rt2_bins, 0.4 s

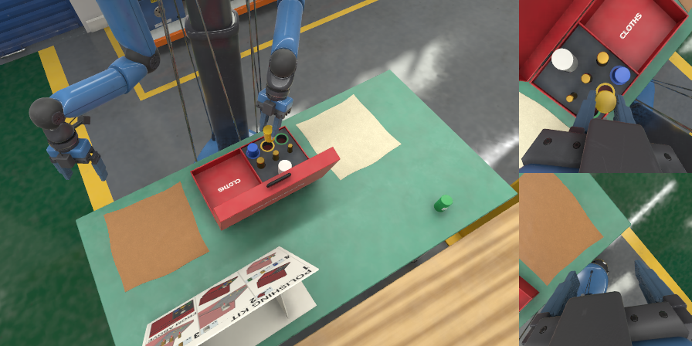R 354 -389 981, 20 -3 -98, -15 -99 0, 94. L 229 149 938, 29 -21 -93, -60 -80 -1, 32. Base. Camera 882 91 1843, -48 1 -88, 9 100 -4

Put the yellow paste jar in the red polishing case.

0 128 128 128 128 128 128 0 128 126 112 117 114 129 194 128 128 128
